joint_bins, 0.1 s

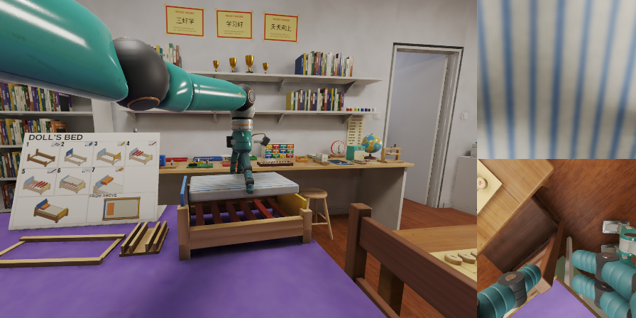R joints 81 90 -45 124 105 -97 -123, 375 -292 1069, 8 0 -100, -100 0 -8, 25, tips 0 -22 145, 12 21 146, -12 21 147. L joints 87 41 -49 28 -109 94 -131, 644 354 928, -1 -1 -100, -69 -72 1, 126, tips 0 89 137, 12 -87 138, -12 -88 138. Torso joints 469. Base. Head 34 9. Camera 184 52 1078, 82 56 -15, 56 -83 0

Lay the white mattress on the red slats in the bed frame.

128 128 128 128 128 128 128 51 128 128 128 128 128 128 128 128 128 131 125 126 120 127 128 126 255 128 128 128 128 128 128 128 128 128 128 128 128 128 128 128
